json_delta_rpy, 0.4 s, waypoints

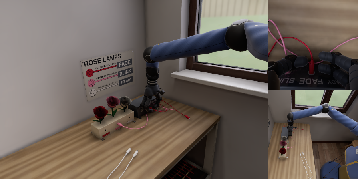R 987 -277 37, 4 1 -100, -28 96 0, 23, tips 0 -24 159, 15 21 160, -15 22 160. Base. Camera 126 243 583, 84 -39 -37, -44 -89 -6

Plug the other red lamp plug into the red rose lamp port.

{"arm": {"position": {"x": -14.3, "y": -9.4, "z": 20.2}, "rotation": {"roll": -0.2, "pitch": -1.5, "yaw": 3.0}, "thumb": {"thumb_x": 0.0, "thumb_y": 0.1, "thumb_z": -0.4}, "index": {"index_x": 0.0, "index_y": 0.0, "index_z": -0.4}, "middle": {"middle_x": 0.0, "middle_y": 0.1, "middle_z": -0.4}}, "base": {"forward": 0.0, "left": -0.1, "turn_left": 0.0}}
